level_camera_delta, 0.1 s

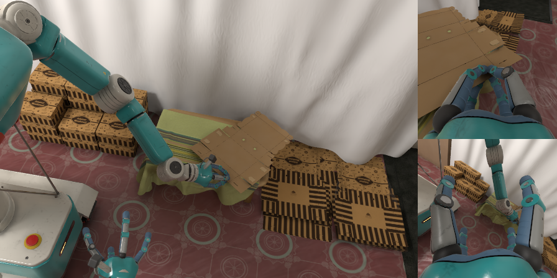R -153 817 357, -17 15 97, 93 35 11, 126, tips 0 -73 123, 72 0 123, 0 72 123, -72 0 123. L 134 1051 680, 87 46 20, 48 -63 -61, 6, tips 0 9 124, 7 0 125, 0 -10 123, -8 0 124. Camera 1263, 6 78 63, 100 -7 0

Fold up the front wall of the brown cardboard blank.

R500500500 L485501512496500518494t500472478i464500463m500538467r535500466
